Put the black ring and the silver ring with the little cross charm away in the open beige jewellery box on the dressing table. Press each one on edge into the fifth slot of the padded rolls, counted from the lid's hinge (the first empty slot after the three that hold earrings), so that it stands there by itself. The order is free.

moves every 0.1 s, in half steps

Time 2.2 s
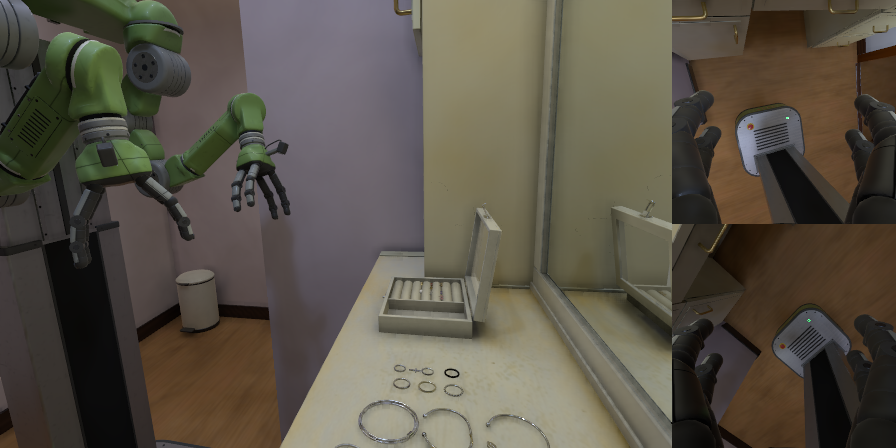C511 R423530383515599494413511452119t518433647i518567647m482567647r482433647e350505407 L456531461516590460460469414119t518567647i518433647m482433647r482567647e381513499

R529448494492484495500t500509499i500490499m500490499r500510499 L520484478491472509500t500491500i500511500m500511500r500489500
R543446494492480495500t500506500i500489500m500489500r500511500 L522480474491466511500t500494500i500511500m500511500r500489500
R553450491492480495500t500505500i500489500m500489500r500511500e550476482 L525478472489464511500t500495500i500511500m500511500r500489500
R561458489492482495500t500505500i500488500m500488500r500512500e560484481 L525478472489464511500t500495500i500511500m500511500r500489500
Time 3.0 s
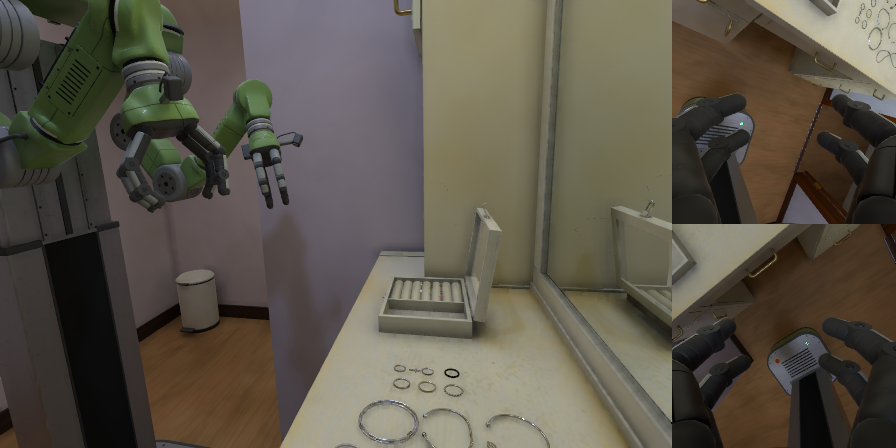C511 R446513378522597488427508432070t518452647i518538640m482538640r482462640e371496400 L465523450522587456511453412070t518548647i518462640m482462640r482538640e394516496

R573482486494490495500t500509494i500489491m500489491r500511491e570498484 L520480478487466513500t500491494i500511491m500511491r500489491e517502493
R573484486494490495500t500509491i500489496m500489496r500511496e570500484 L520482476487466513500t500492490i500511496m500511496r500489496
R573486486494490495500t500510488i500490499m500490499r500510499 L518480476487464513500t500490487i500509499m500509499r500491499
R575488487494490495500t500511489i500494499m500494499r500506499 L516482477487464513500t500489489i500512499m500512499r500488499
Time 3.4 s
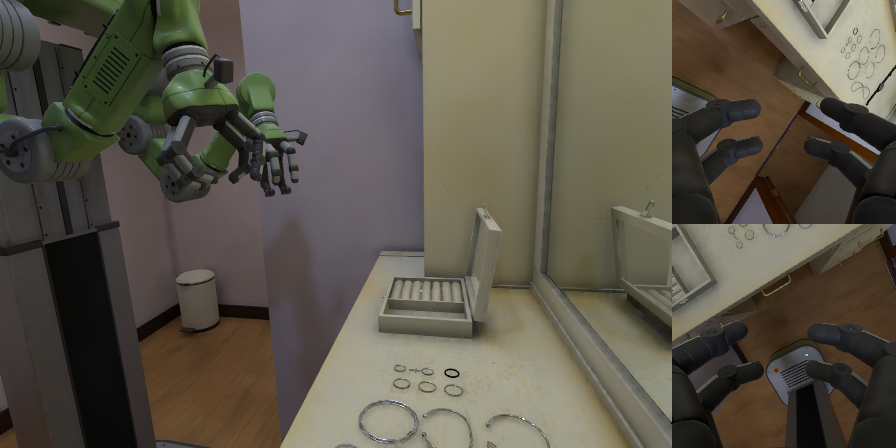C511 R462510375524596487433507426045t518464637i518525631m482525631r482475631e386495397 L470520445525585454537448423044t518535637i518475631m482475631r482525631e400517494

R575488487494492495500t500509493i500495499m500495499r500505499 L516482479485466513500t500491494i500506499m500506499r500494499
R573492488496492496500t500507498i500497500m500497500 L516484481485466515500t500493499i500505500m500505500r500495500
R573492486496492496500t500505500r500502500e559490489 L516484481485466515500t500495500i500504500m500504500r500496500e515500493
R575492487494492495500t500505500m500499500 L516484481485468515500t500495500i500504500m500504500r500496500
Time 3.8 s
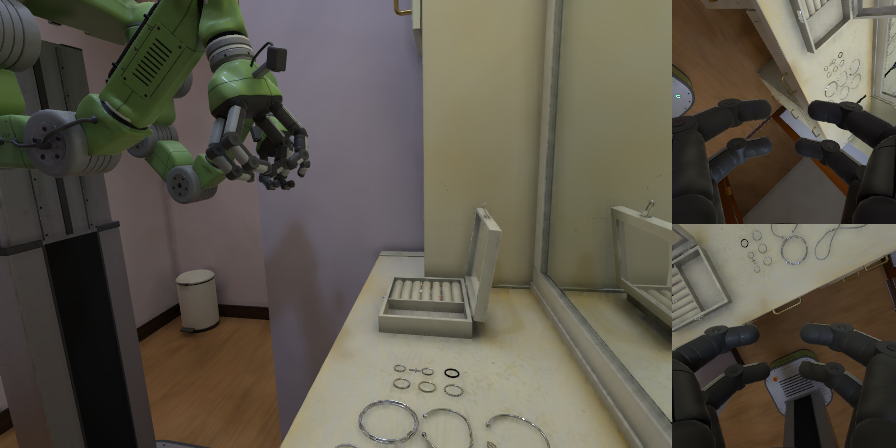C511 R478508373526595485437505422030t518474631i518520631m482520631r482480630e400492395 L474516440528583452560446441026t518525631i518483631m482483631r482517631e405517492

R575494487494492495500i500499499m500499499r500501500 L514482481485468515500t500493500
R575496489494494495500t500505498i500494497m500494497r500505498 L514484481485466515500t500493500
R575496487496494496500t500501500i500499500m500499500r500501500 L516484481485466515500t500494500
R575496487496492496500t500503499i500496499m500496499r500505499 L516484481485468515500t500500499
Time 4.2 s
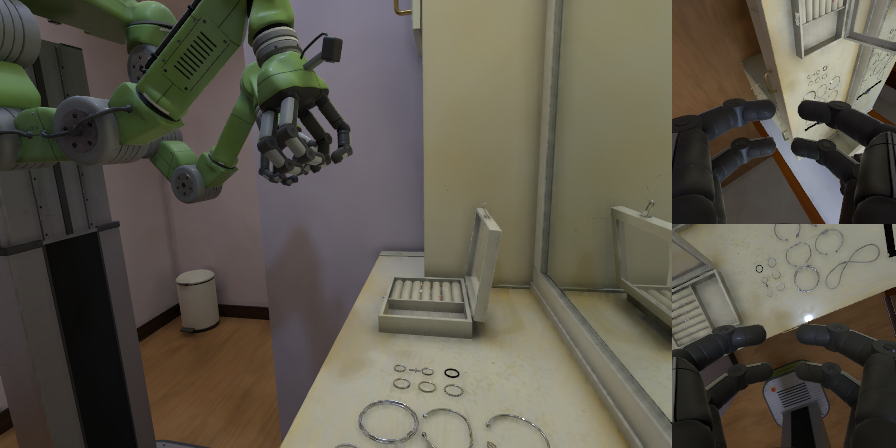C511 R495507370528595484442503419021t518479630i518517629m482517629r482483629e413489393 L478513436531581450577448464016t518517631i518486630m482486630r482514630e409517489

R575496487496494496500t500501501i500503502m500503502r500498501 L514486483482468517500t500498498i500505498m500505498r500495498
R575498487496494496500i500503501 L511486485482468517500t500498500i500500501m500500501r500500501
R575498487496494496500i500503501m500503501 L511486485482468517500t500497500i500503499m500503499r500497499
R575498487496494496500 L512486483482468517500t500498501i500498501m500498501r500502501
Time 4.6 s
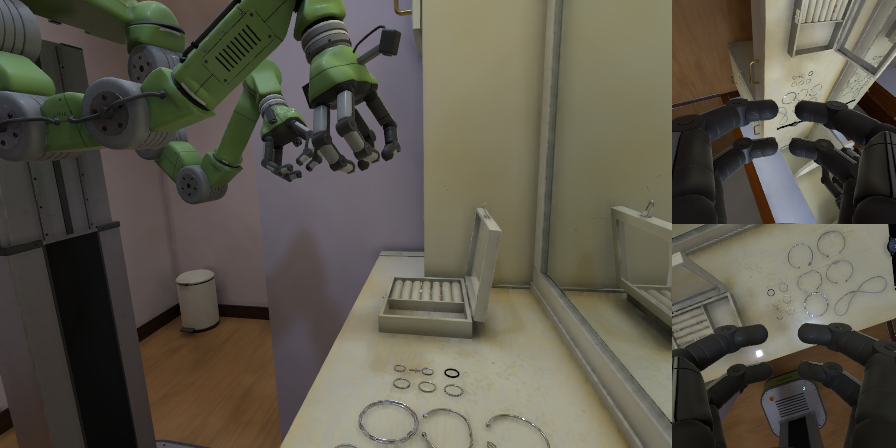C511 R511507367529594483445501416023t518480631i518519631m482519631r482481630e425483391 L481510432533578448589455490012t518515630i518487630m482487630r482513630e412517487

R573498486496494496500 L512486483482468517500
R571500486496494496500 L511486485484468517500
R565500488497496494500 L511484485482468517500
R549500492497496494500 L511486485482470517500
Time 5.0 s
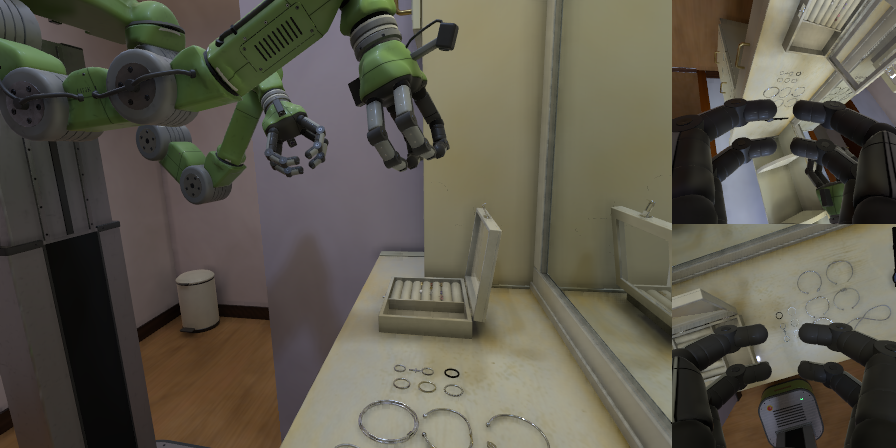C511 R526507364531593482449500414023t518480631i518519631m482520631r482481630e436475389 L484508429536576446593467516012t518514631i518486631m482486631r482514631e415517485

R531500495 L511486485482470517500
R514498497 L509488487482470517500
L509488487480470518500
L509488485480470518500
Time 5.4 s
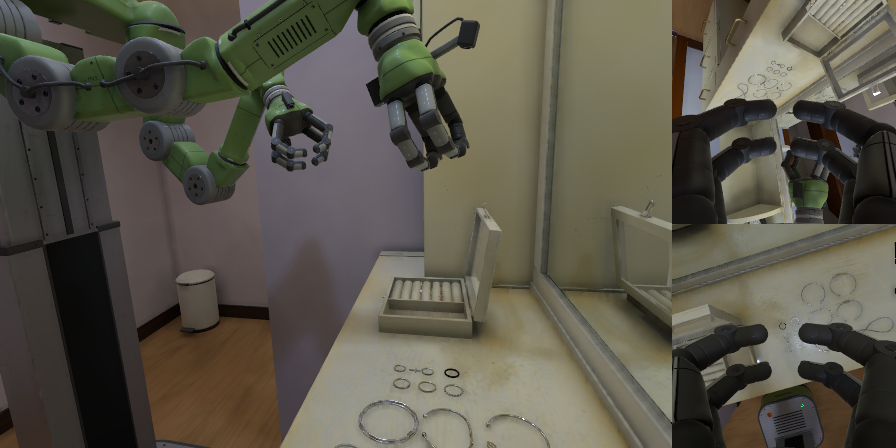C511 R531507363532593481450500414023t518480631i518519631m482520631r482481630e438473388 L487505425539574445590483540012t518514631i518486631m482486631r482514631e418517483

L511488485480470518500
L511488487480470516500
L511486487480470516500
L509486487480472518500
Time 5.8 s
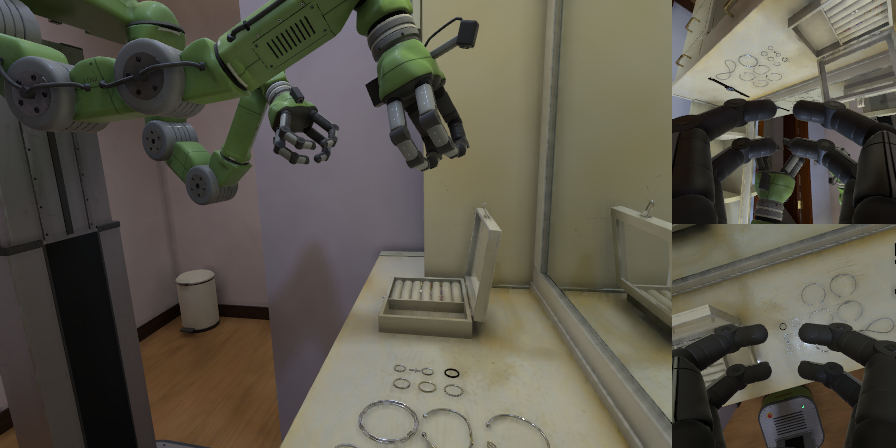C511 R531507363533593481450500414023t518480631i518519631m482520631r482481630e438473388 L490503423541571443582498558012t518514631i518486631m482486631r482514631e420517481

L509486487480472518500
L509488485478472518500
L509488485478472518500
L511486487478472518500
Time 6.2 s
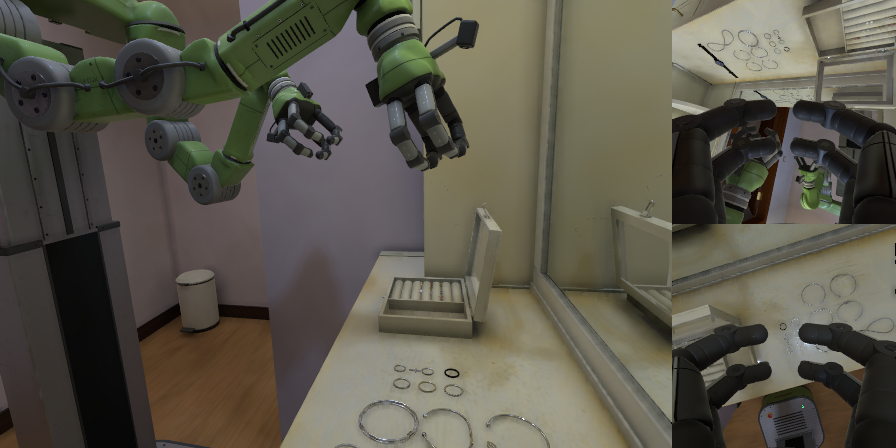C511 R531507363533593481450500414023t518480631i518519631m482520631r482481630e438473388 L493500419544568442565521573012t518514631i518486631m482486631r482514631e422517479

L511488487478472518500
L511488487478472518500
L511488487478472518500
L511486485478472518500
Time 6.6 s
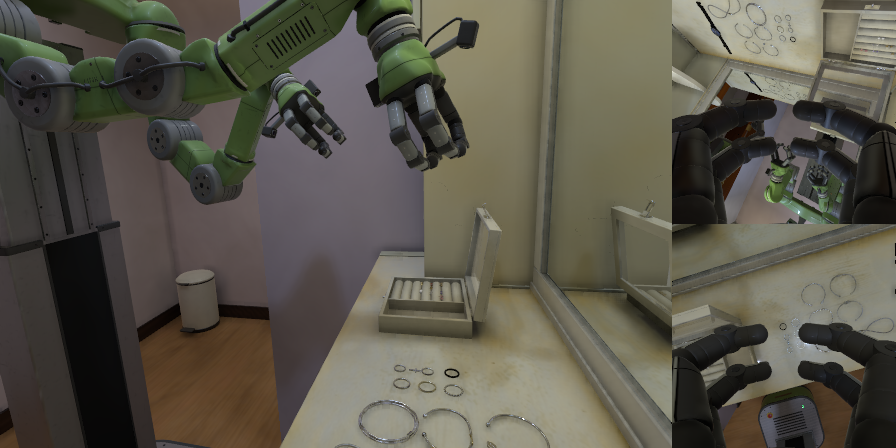C511 R531507363533593481450500414023t518480631i518519631m482520631r482481630e438473388 L496498416547565440545541580012t518514631i518486631m482486631r482514631e424517478

L511486485476474518500
L511488485476474520500
L511486485476474518500
L511486485476474518500
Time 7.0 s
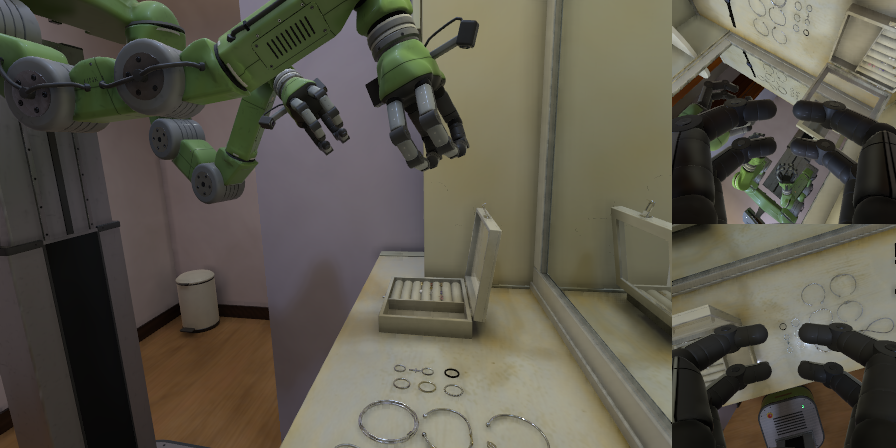C511 R531507363533593481450500414023t518480631i518519631m482520631r482481630e438473388 L499495412549562439522559578012t518514631i518486631m482486631r482514631e426516476

L511486485474474518500
L514486483474476518500
L514486483474476518500
L514484483475478516500
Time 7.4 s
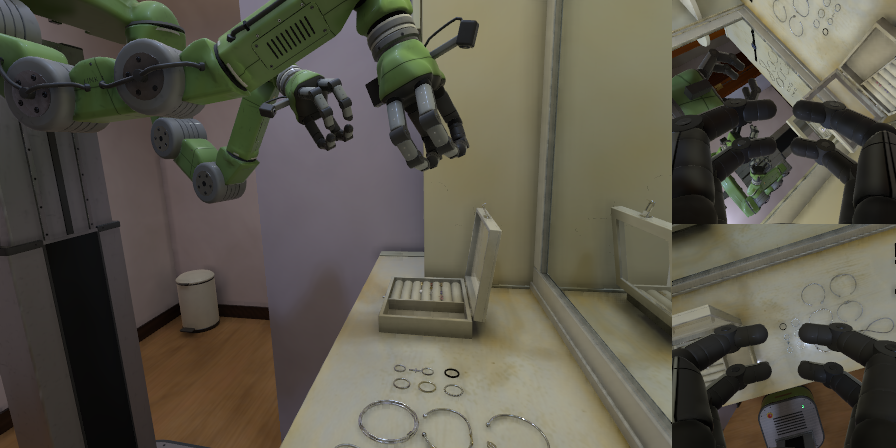C511 R531507363533593481450500414023t518480631i518519631m482520631r482481630e438473388 L502493409552558438503572569012t518514631i518486631m482486631r482514631e427516474

L512486483477480514500
L509488487481484510500
L505492492487488507500
L500496498494494503500
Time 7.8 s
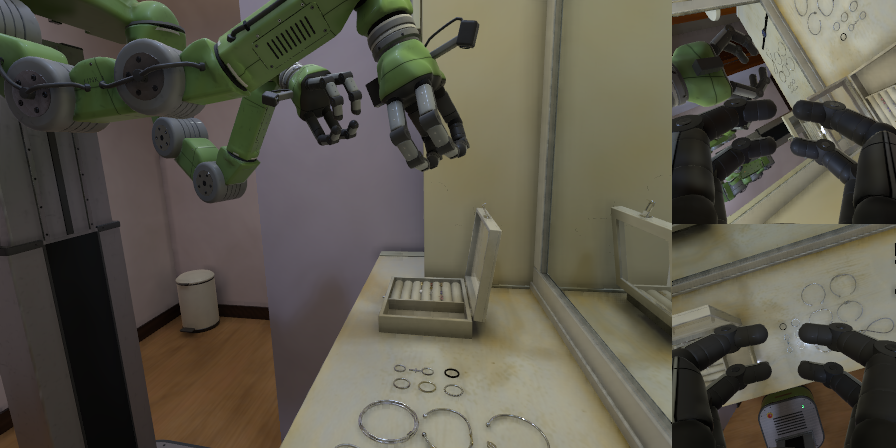C511 R531507363533593481450500414023t518480631i518519631m482520631r482481630e438474388 L505490405556554437486581556012t518514631i518486631m482486631r482514631e428515473

hold
hold
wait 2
R496498502 L498498504
L496498504
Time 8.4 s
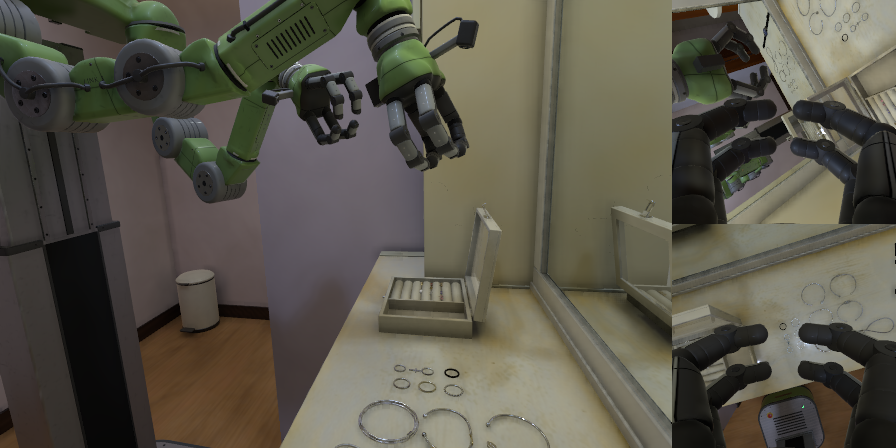C511 R531507363533593481450500414023t518480631i518519631m482520631r482481630e438474389 L505490406556553436485582556012t518514631i518486631m482486631r482514631e428515473

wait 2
R496498502
hold
R498500502 L498500502
R498508502 L498506502e506512497
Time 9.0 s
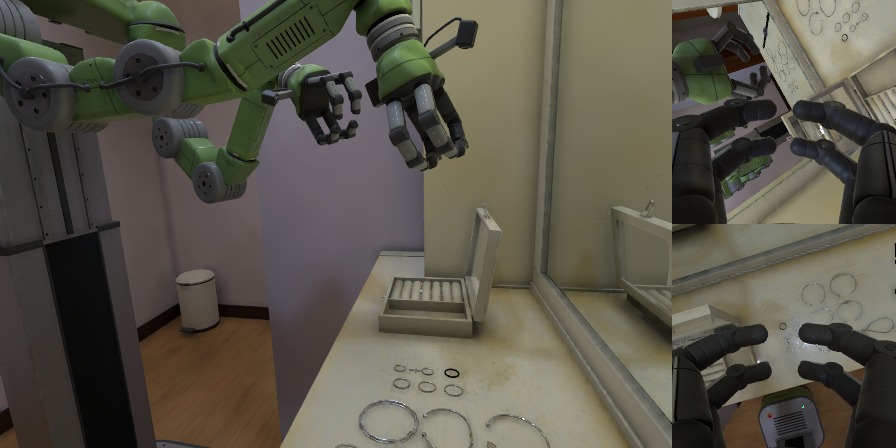C511 R531507363533593481450500414023t518480631i518519631m482520631r482481630e438474389 L504490406556553436485582556012t518514631i518486631m482486631r482514631e428515473

R496518502e504506498 L498518502e506524497
R496528502e502524500 L498530502e504532498
R498534500e504536500 L498534500e502536500
R498546502e506550499 L498546500e504548498
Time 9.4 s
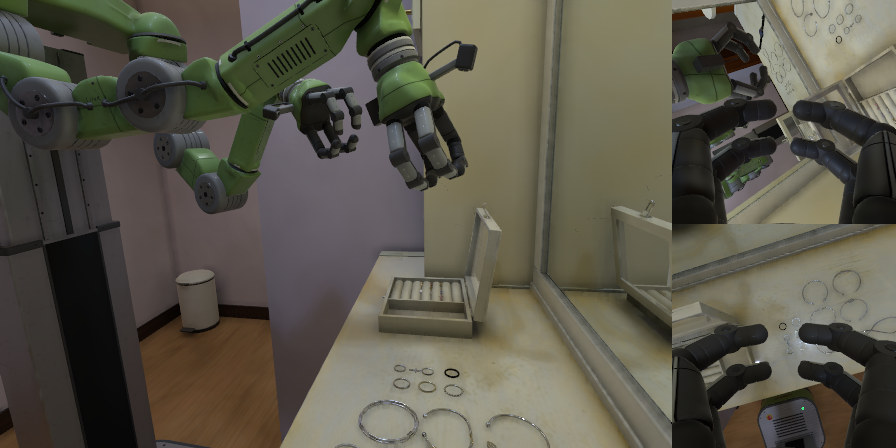C511 R531513363533593481450500414023t518480631i518519631m482520631r482481630e438479389 L504496406556553437485582556012t518514631i518486631m482486631r482514631e428522473

R498554502e504552498 L498554500e502554500
R498560502e502554500 L498560502e498556504
R496558502e502552500 L498558502e496552504
R496548502e502546498 L498548502e500546502
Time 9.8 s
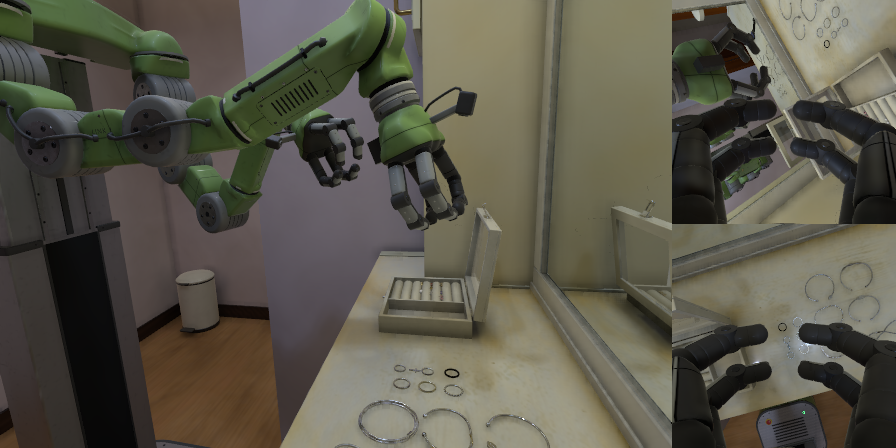C511 R531525363533593481450500414023t518480631i518519631m482520631r482481630e438491389 L505508406556553436485582556012t518514631i518486631m482486631r482514631e427533473

R496538502e504540498 L498540502e504542500
R496540502e504540498 L498540502e504542500
R498542500e504540498 L498542502e502542500
R498542500e504540498 L498542502e502542500
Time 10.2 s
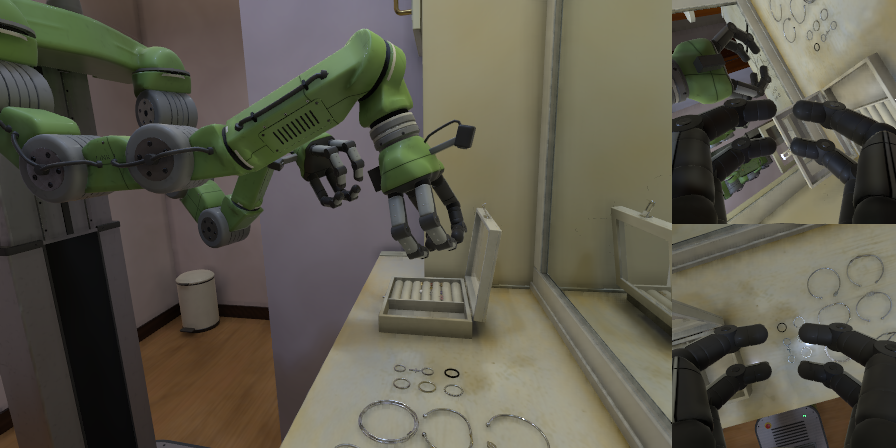C511 R531534363533593481450500414023t518480631i518519631m482520631r482481630e438500389 L504518406556553436485582556012t518514631i518486631m482486631r482514631e427542473

R498540502e504538498 L498540502e502542500
R498538502e504538500 L498538502e504542498
R496540502e504540498 L498540502e504542498
R496540502e504542498 L498542500e502542500
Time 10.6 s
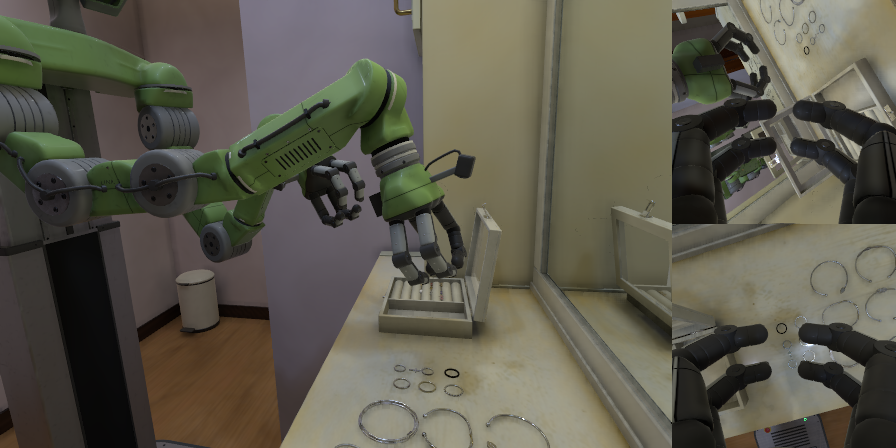C511 R531544363533593481450500414023t518480631i518519631m482520631r482481630e438509389 L505527406556553436485582556012t518514631i518486631m482486631r482514631e428551473

R496542502e504542498 L498542500e502542500
R498544500e504540498 L498542502e502544500
R498544500e504540498 L498542502e502544500
R498540502e504540498 L498542502e502542500
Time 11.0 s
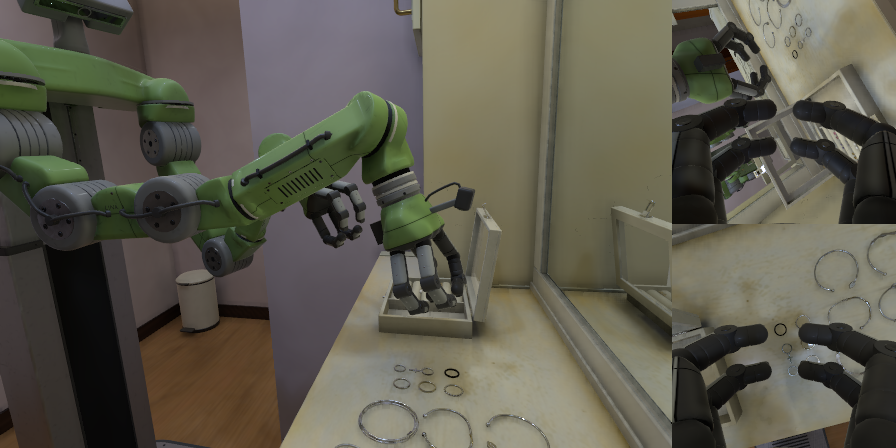C511 R531554363533593481450500414023t518480631i518519631m482520631r482481630e438518389 L504537406556553436485582556012t518514631i518486631m482486631r482514631e427561473

R498538502500500500500e504540500 L498540500e502542500
R498540502e504540500 L498540502e502542500
R498538502e504540498 L498538502e504542498
R498530502e504536498 L498532502e508538497
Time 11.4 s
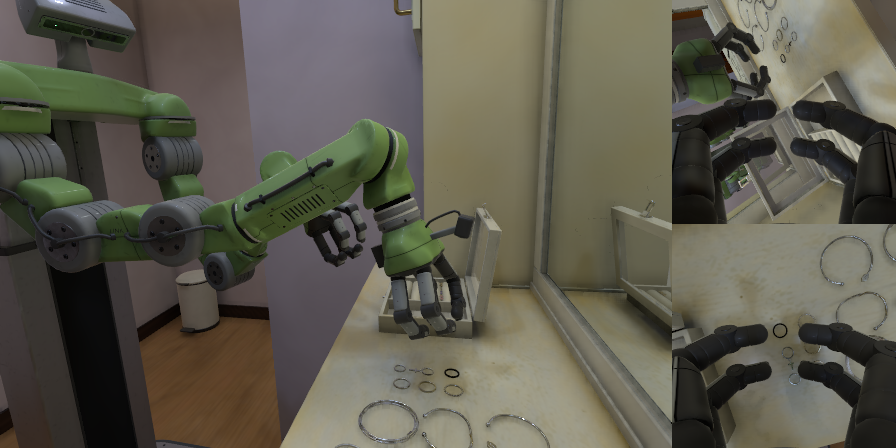C511 R531562363532593481450500414023t518480631i518519631m482520631r482481630e438527389 L504545406556553436485582556012t518514631i518486631m482486631r482514631e428569473

R498520502e504526498 L498522500e508528497
R496510500 L498510500e504514498
hold
hold
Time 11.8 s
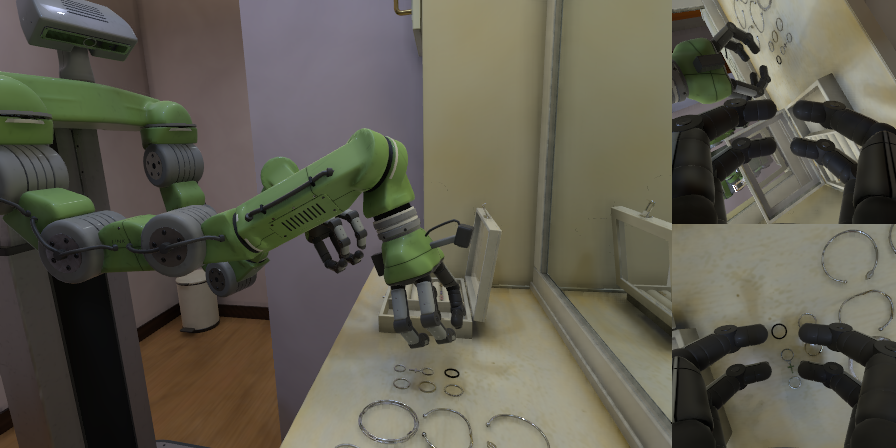C511 R531564363533593481450500414023t518480631i518519631m482520631r482481630e438531388 L504547406556553436485582556012t518514631i518486631m482486631r482514631e428573473

R498500502
hold
hold
R506508499500500502500
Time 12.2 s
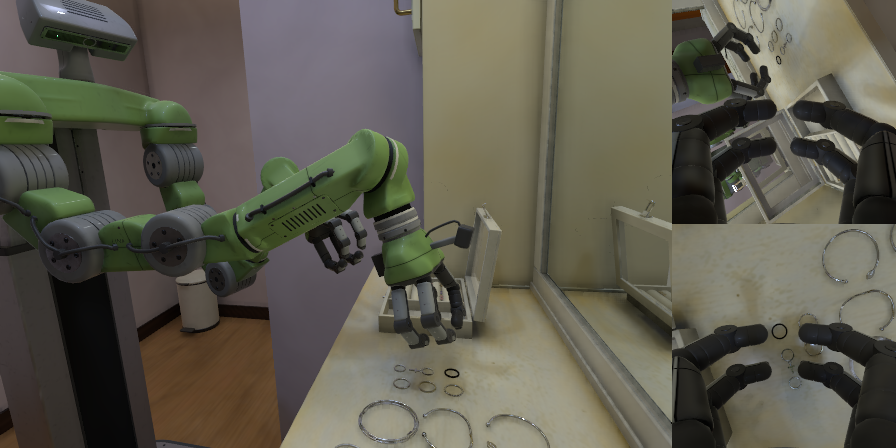C511 R531564363532593481450500414023t518480631i518519631m482520631r482481630e438531388 L504547406556553436485582556012t518514631i518486631m482486631r482514631e428573473

R514518495502500504500
R525530492503500506500
R529540491503500506500
R525540492504500504500
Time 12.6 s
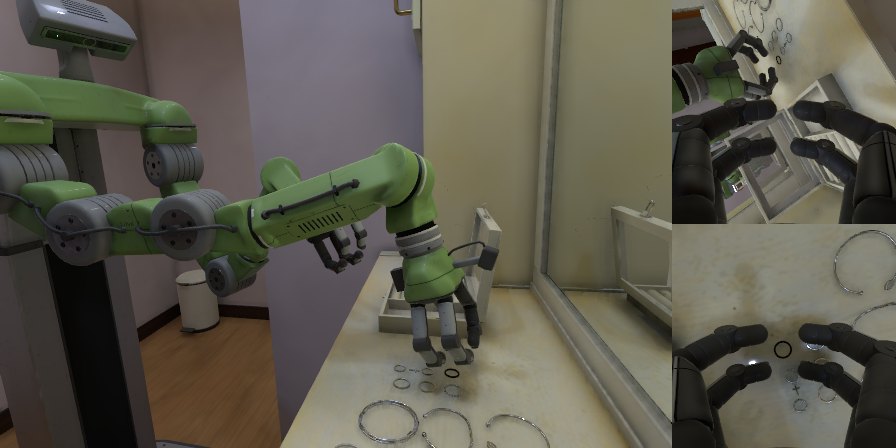C511 R537572362527595483450499414023t518480631i518519631m482520631r482481630e443524387 L505547406556553437485582556012t518514631i518486631m482486631r482514631e428573473

R516534495504500502500
R506522497
R500514500
hold
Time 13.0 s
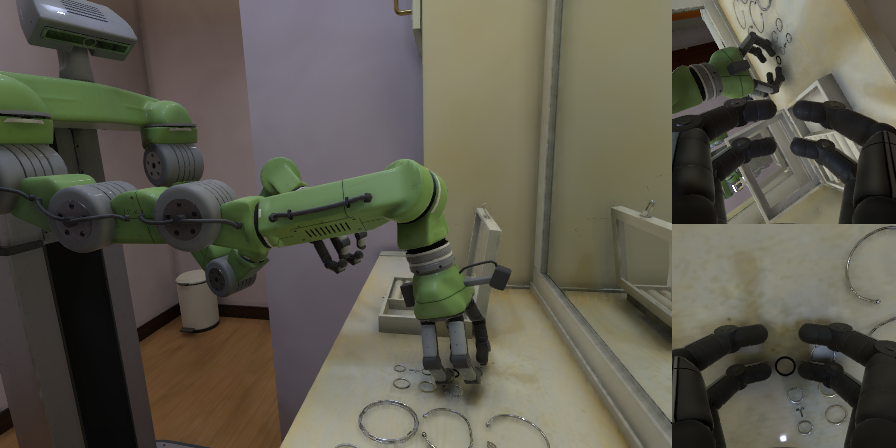C511 R538576361526595485450500414023t518480631i518519631m482520631r482481630e446521386 L504547406556553437485582556012t518514631i518486631m482486631r482514631e428573473

hold
hold
R496500500
R494504499
R492504501
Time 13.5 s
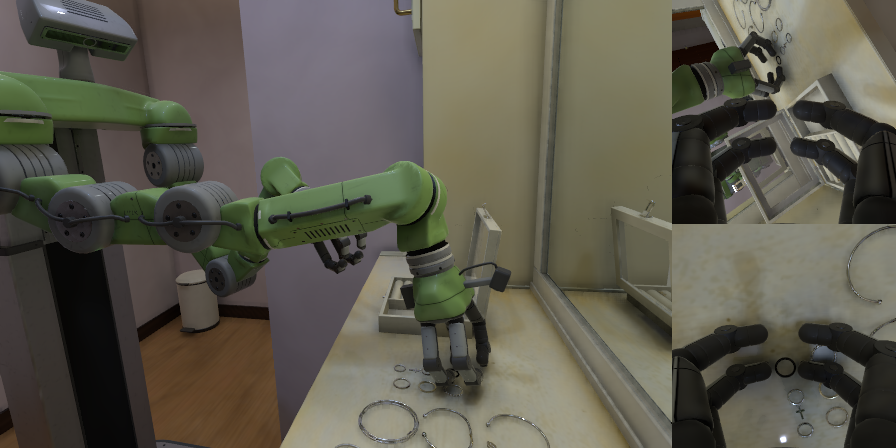C511 R538577361527595485450500414023t518480631i518519631m482519630r482481630e446522386 L504547406556553436485582556012t518514631i518486631m482486631r482514631e428573473

R494506501
hold
R496506502m500501501r500499501
hold
hold
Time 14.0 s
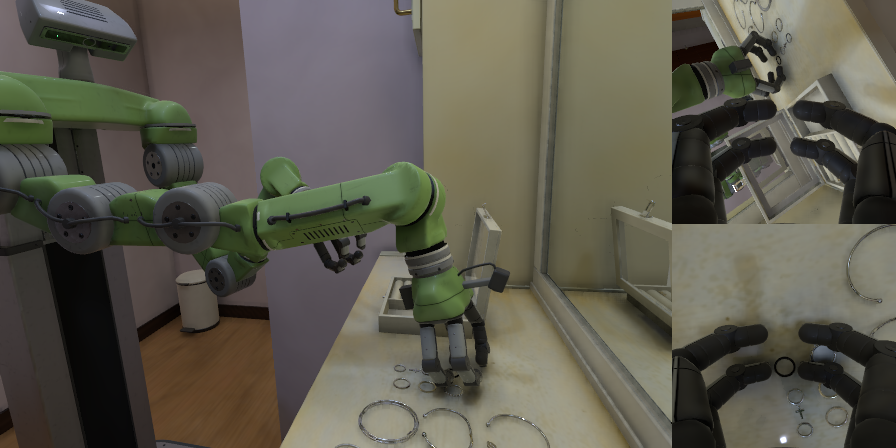C511 R538577361527595485450500414023t518480631i518519631m482519630r482481630e445522386 L504547406556553436485582556012t518514631i518486631m482486631r482514631e428573473

Rt500506500i500495500m500496501r500504501
R496504502
Ri500495500m500496501r500504501
Rt500503500i500495500m500495501r500505501
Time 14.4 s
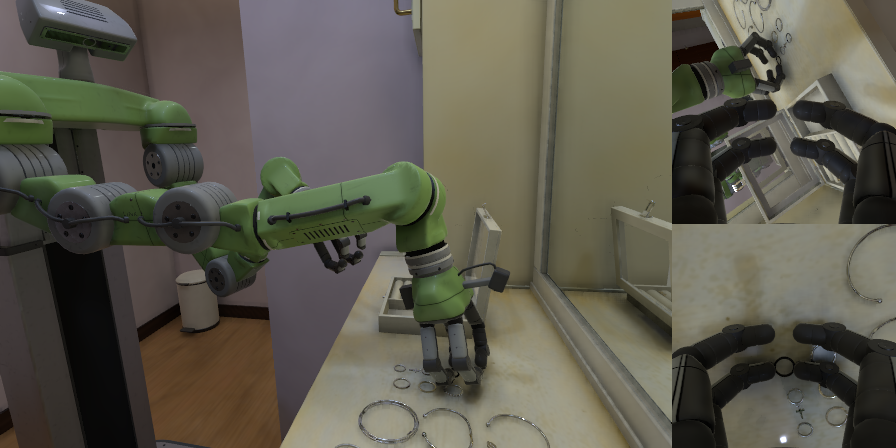C511 R538577361527595485450500414013t518486631i518515631m482516630r482484630e446522386 L504547406556553436485582556012t518514631i518486631m482486631r482514631e428573473

Rt500503500i500495500m500498501r500502501
Rt500503500i500495500m500501500r500499500
Rt500503500i500495500m500500499r500500499
R496504502t500504500i500495500
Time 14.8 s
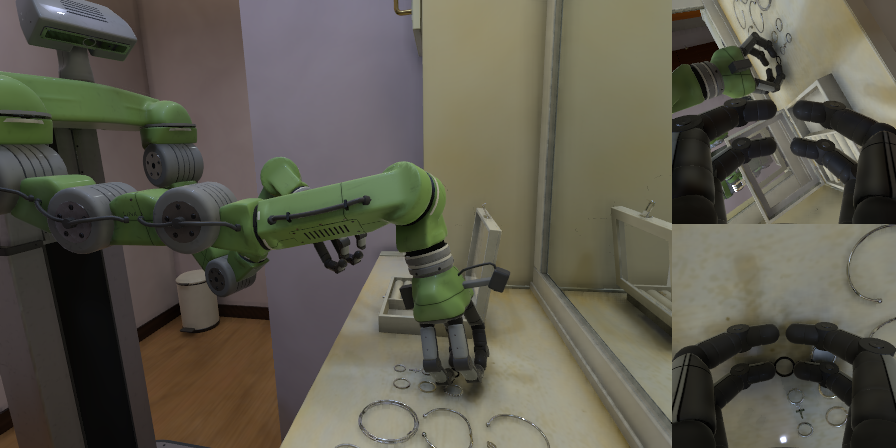C511 R538577361527595485450500414003t518490631i518509631m482516630r482484630e446522386 L504547406556553436485582556012t518514631i518486631m482486631r482514631e428573473

Ri500495500
Rt500504500i500496500
Rt500504500m500500501
Rt500500499i500499499m500499500
Rt500500498i500496497m500497499r500503499
R496504502
Rt500502499i500496498m500496499r500504499
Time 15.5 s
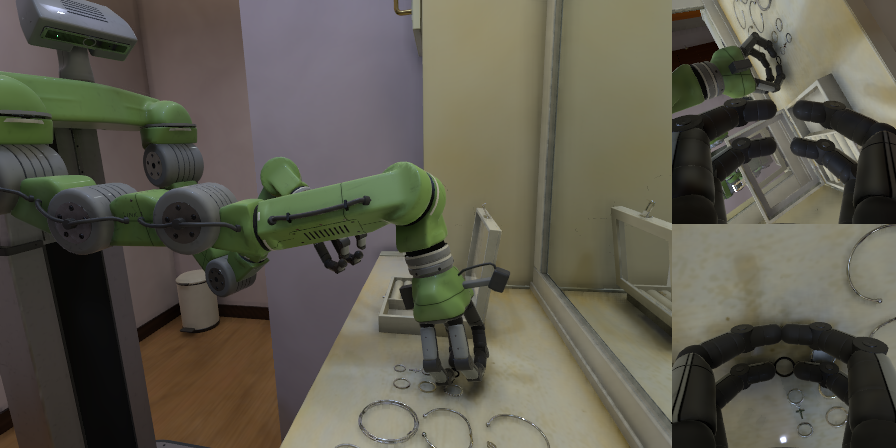C511 R538577361527595485450500414000t518492630i518505630m482516630r482484630e445522386 L504547406556553436485582556012t518514631i518486631m482486631r482514631e428573473

Rt500502499
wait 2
R496498502
R494492501
R494482501500500502500
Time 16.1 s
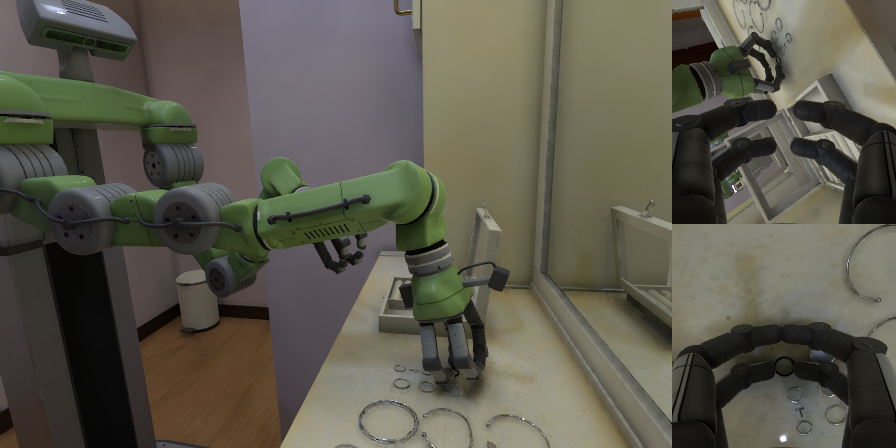C511 R538576361526595485450500414000t518492630i518505630m482516631r482484631e445522386 L505548406556553436485582556012t518514631i518486631m482486631r482514631e428573473

R490472503502504502500
R481466508506510505500
R469474513511518509500
R460476517515524511500
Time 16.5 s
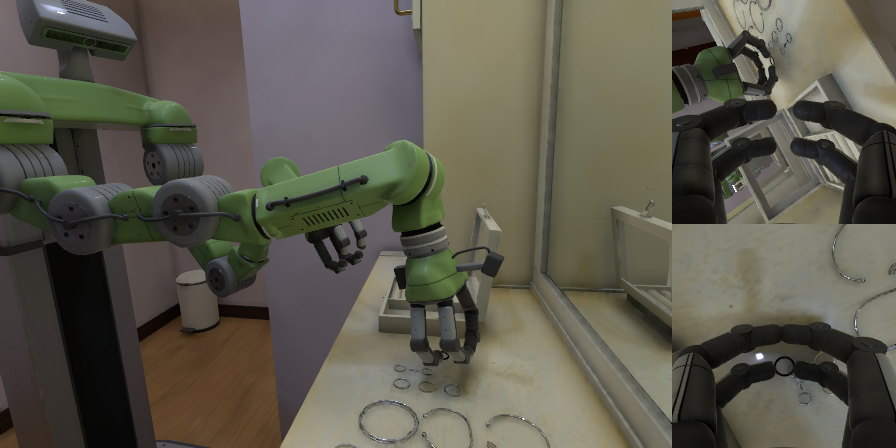C511 R534571363521597488442502419000t518492630i518505630m482516631r482484631e445519386 L504547406556553436485582556012t518514631i518486631m482486631r482514631e428573473

R454480518519528514500
R450480520519528516500t500501499
R448480520521530516500
R448480520521530516500 L498500496
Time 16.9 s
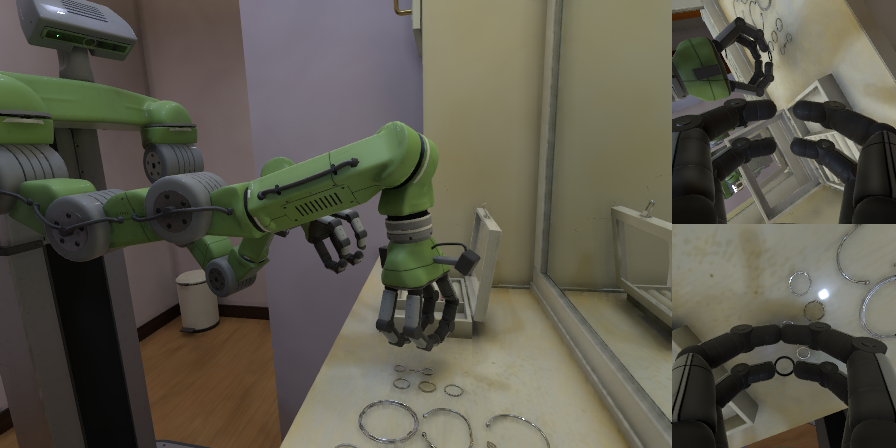C511 R524567367510599498426506433000t518492630i518505630m482516631r482484631e444518385 L504547406556553436485582556012t518514631i518486631m482486631r482514631e428573473

R450482520521530518500 L497502486
R450482520521530518500 L498506472
R448482520521530518500 L497510462
R448482520521530516500 L498512454
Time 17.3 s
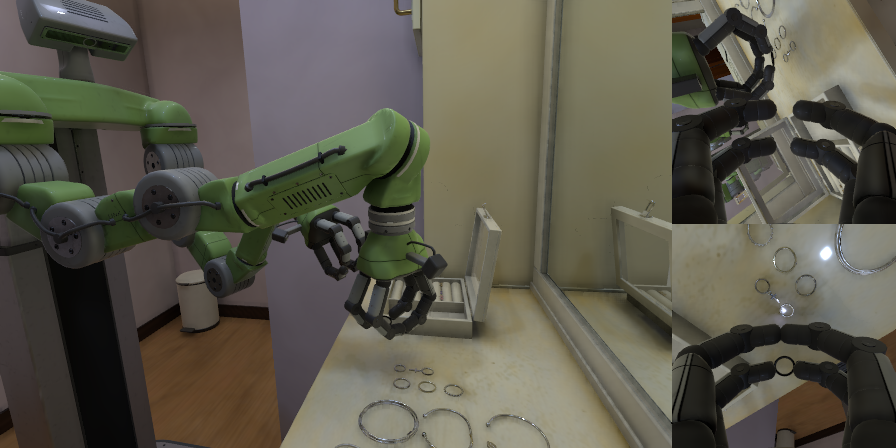C511 R515564370501600510414506449000t518492630i518504630m482516631r482484631e441516383 L505549400556554437485582556012t518514631i518486631m482486631r482514631e428573470

R450482520521530516500 L498512450
R450482518519528516500 L498510452
R454482516517526516500i500498499 L498510458
R465488515515520513500 L497506470
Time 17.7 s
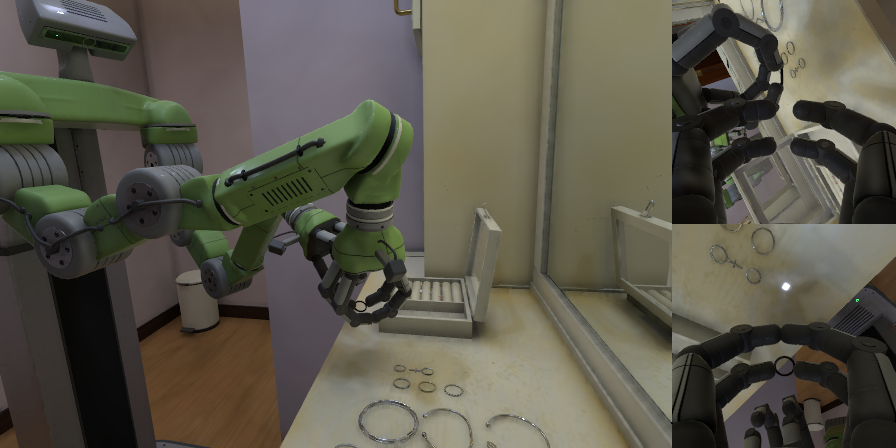C511 R505560375494597524405502470000t518492630i518505630m482516631r482484631e436514381 L505552389556554437485582556012t518514631i518486631m482486631r482514631e428571466

R477492510511512509500e495498492 L498504482
R488496505506506505500e501502494
R494498503e502500498
Re504498500
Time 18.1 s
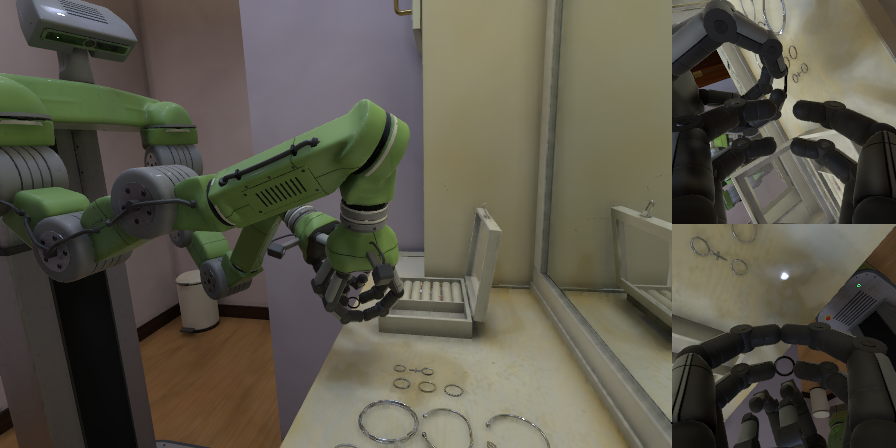C511 R503559375492596528403500474000t518492630i518505630m482516631r482484631e435514380 L505552387556553437485582556012t518514631i518486631m482486631r482514631e428572464

L498498502
hold
hold
L498502498
R498498502 L501506494498500500500
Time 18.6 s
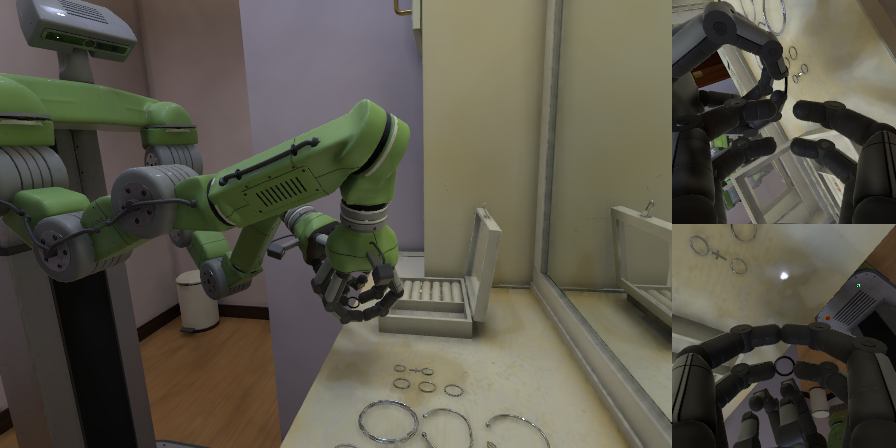C511 R503559375492596528403500474000t518492630i518505630m482516631r482484631e435514380 L505553387556553436485582556012t518514631i518486631m482486631r482514631e428572464

L501510488
Rt500501499 L501512484
L501510484
L501508490
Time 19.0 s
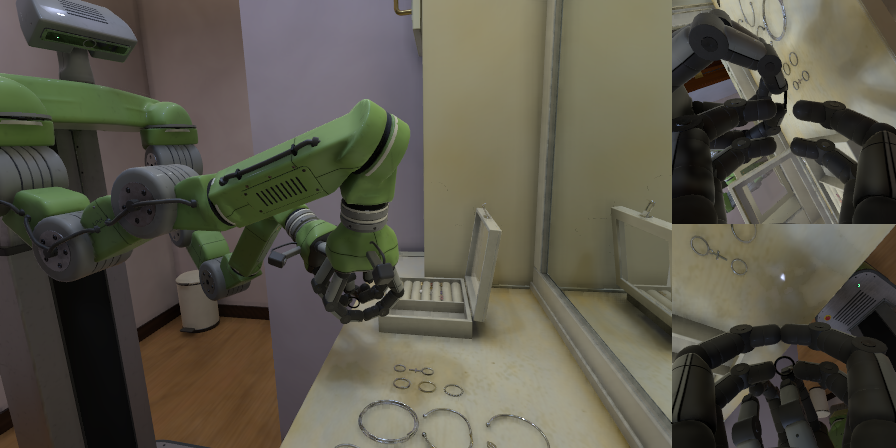C511 R503559375492596528403500474000t518491630i518505630m482516631r482484631e435514380 L505555384556553436485582555012t518514631i518486631m482486631r482514631e427572464

hold
L498500500
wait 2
Lt500497500i500503500m500503500r500497500
Lt500495500i500505500m500505500r500495500
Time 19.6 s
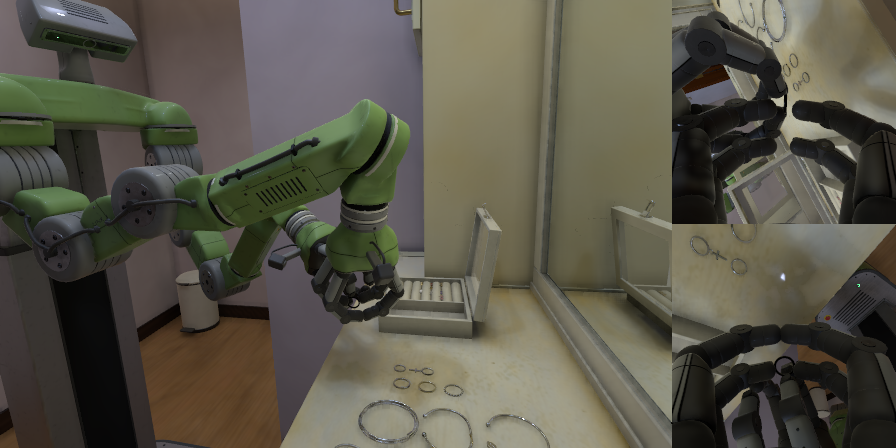C511 R503559375492596528403500474000t518491630i518505630m482516631r482484631e435514380 L505556383556553436485582555009t518512631i518487631m482487631r482513631e427572463

Lt500495500i500505500m500505500r500495500
Lt500496500i500505500m500505500r500495500
Lt500496500i500505500m500505500r500495500
Lt500496500i500505500m500505500r500495500
